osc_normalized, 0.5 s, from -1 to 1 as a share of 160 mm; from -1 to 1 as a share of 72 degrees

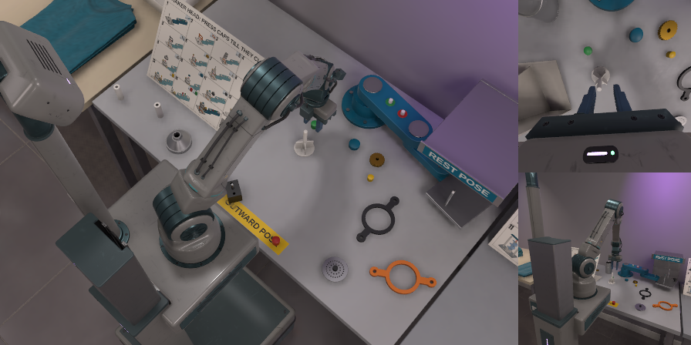R 524 -3 139, 0 -1 -100, 1 -100 1, 32. Base. Camera -203 -522 1555, 32 33 -89, 68 -73 -3

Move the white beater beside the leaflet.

[-0.064, 0.060, -0.118, 0.000, 0.000, 0.000, 0.41, 0.000, 0.000, 0.000]
